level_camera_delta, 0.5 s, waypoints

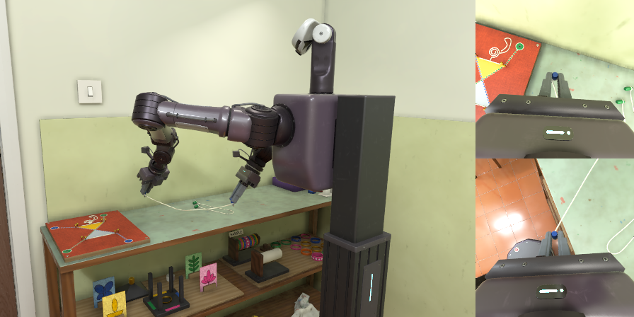R -8 405 1314, -52 83 -18, -32 0 95, 11. L -360 407 1415, -45 79 41, 67 0 74, 12. Base. Camera 525, 0 19 98, 100 -2 0

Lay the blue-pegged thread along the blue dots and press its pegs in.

R500501501500500500489 L500500500500500500488 B500500500
